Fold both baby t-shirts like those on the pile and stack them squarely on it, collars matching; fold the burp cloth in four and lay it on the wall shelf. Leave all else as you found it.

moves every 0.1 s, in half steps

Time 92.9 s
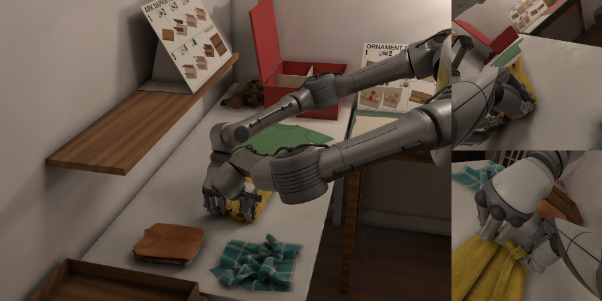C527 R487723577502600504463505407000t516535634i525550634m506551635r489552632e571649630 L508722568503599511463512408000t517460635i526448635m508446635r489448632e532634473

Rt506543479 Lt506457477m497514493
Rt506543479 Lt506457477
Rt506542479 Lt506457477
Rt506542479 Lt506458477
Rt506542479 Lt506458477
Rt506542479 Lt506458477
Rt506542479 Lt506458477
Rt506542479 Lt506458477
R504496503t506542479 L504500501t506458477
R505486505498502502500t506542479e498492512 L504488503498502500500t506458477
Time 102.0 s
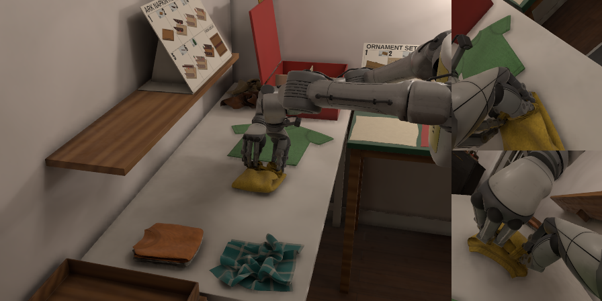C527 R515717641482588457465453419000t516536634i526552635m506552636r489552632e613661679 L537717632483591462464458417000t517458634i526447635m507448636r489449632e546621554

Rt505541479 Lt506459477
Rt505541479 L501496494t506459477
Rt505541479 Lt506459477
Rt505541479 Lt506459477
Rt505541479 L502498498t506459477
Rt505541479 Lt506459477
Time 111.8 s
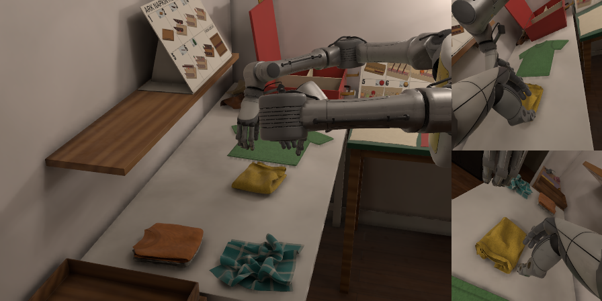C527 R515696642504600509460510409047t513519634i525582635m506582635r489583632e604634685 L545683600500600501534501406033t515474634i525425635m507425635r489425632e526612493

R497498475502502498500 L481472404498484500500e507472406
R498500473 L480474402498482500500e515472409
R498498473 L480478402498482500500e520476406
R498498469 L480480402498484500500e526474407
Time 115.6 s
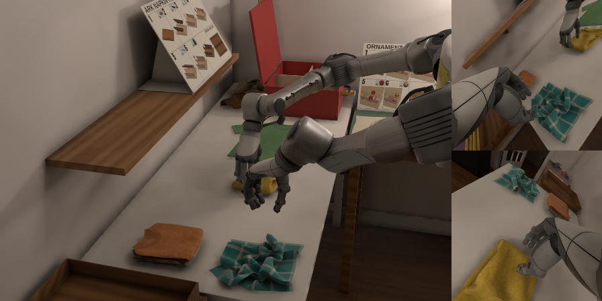C527 R513713610506599512459514410047t513519634i525582635m506582635r489583632e593646672 L517671505500600500579500439033t515474634i525425635m507425635r489425632e576583418

R500528500
R502528502
R502528502
R502526500
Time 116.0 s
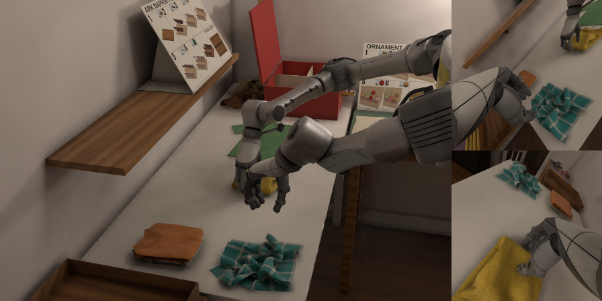C527 R513718610506599512459513410047t513519634i525582635m506582635r489583632e593649670 L517671505500600500579500439033t515474634i525425635m507425635r489425632e576583418

R502520500
R502514500
R504508501
hold
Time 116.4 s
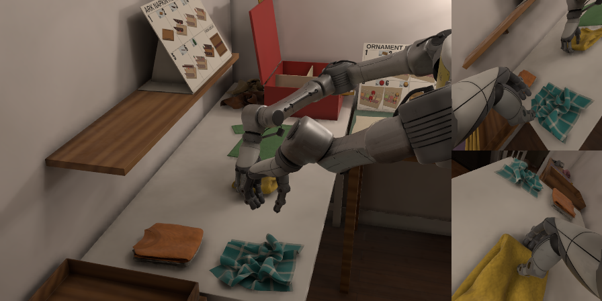C527 R513722610506599512459513410047t513519634i525581635m506582635r489583632e593651669 L518671505500600500579500439033t515474634i525425635m507425635r489425632e576583418

R504502503i500501500
Rt500501499
Ri500502500
Rt500503499i500500501m500499500r500498500
R504502503500500500500t501505500i500496500m500495500r500495500
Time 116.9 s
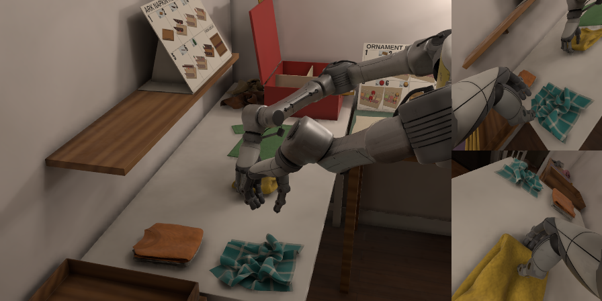C527 R513722610506599511459513410046t513519634i525582635m506582635r489583632e593651669 L518671505500600500579500439033t515474634i525425635m507425635r489425632e576583418

Rr500494500
Ri500495500m500495500r500494500
R504502503500500500500t501503500i500496500m500495500r500494500
Rt501503500i500495500m500495500r500494500
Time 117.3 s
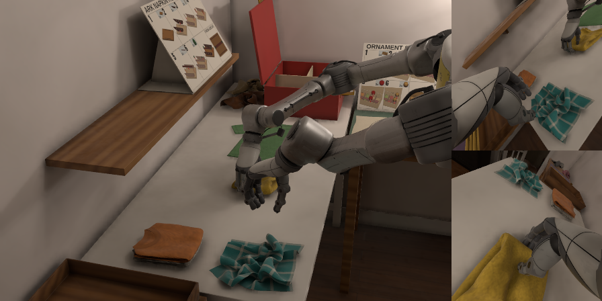C527 R513722610505599511459512409038t514523634i525577635m506576635r489575632e593651669 L518671505500600500579500439033t515474634i525425635m507425635r489425632e576583418

Rt501504500i500495500m500495500r500494500
Ri500495500m500495500r500494500
Rt501504500i500495500m500495500r500494500
Rt501505500i500495500m500495500r500494500
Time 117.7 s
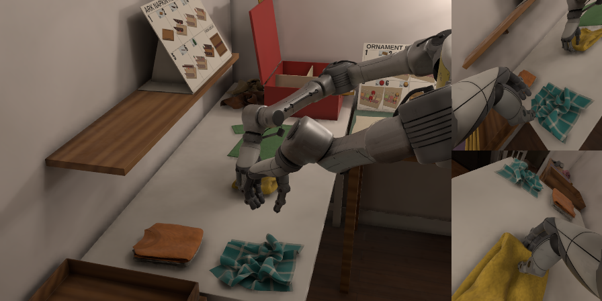C527 R513723610506599511459513410030t514524634i525571635m506569635r489567632e593651669 L518671505500600500579500439033t515474634i525425635m507425635r489425632e576583418

Rt501505500i500495500m500495500r500494500
Rt501506500i500495500m500495500r500494500
Rt501506500i500495500m500495500r500494499
Rt501507500i500495500m500495500r500494499
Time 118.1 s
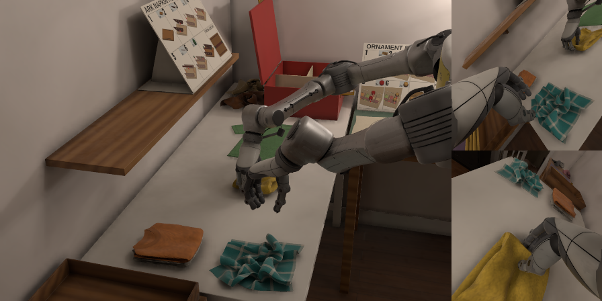C527 R513722610506599512459513410021t515527635i525565636m506563635r489560632e593651669 L518671505500600500579500439033t515474634i525425635m507425635r489425632e576583418

Rt501508500i500494500m500495500r500494500
Rt501504500i500494500m500495500r500495500
Ri500494500m500495500r500495500
Ri500493500m500494500
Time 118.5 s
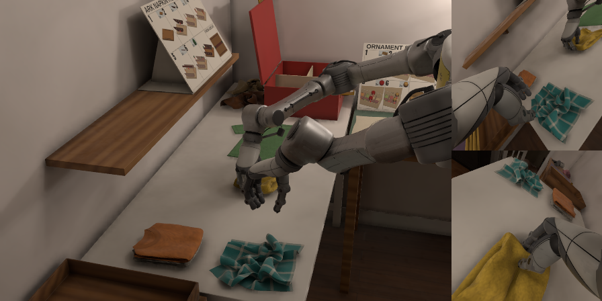C527 R513722610506599512459513410014t515528635i525559636m506558636r489554632e593651669 L518671505500600500579500439033t515474634i525425635m507425635r489425632e576583418

Rt501503499i500493499m500494499
Rt502512497i499495498m500497498
Rt503529492i497488495m500494496
Rt505542483i495482490m499491494
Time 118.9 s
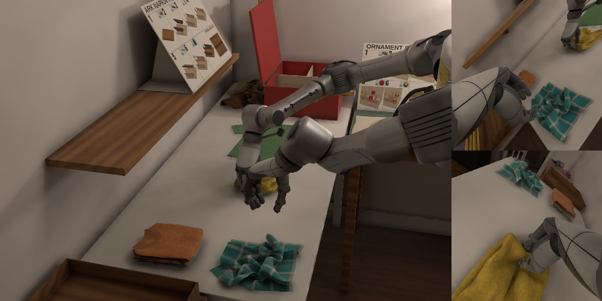C527 R513722610506599512459513410003t516533634i525552635m507553635r489552632e593651669 L518671505500600500579500439033t515474634i525425635m507425635r489425632e576583418

Rt506544479i495480489m499489494
Rt506542479
Rt505541479i494479489m499488494
Rt506542479i494478489
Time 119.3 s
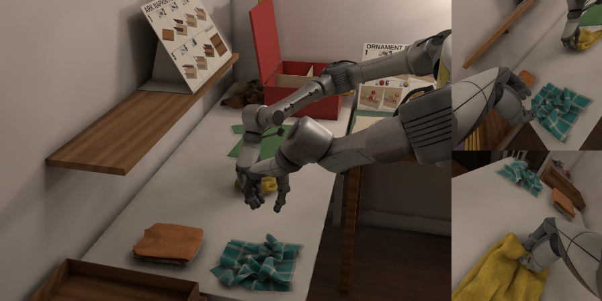C527 R513722610506599512459513410000t516537634i525553635m508553635r489552632e593651669 L518671505500600500579500439033t515474634i525425635m507425635r489425632e576583418

Rt506542479m497487493
Rt506542479i493477488
Rt506542479m497486493
Rt506542479
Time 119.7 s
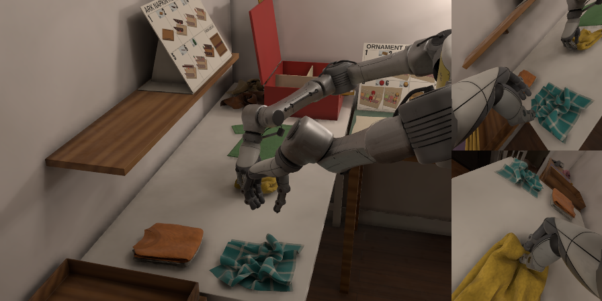C527 R513722610505599512459513410000t516537634i525552635m508553635r489552632e593651669 L518671505500600500579500439033t515474634i525425635m507425635r489425632e576583418

Rt506543479m497485493
Rt506542478
Rt506543478i493476487
R504494503t506543478e498492502
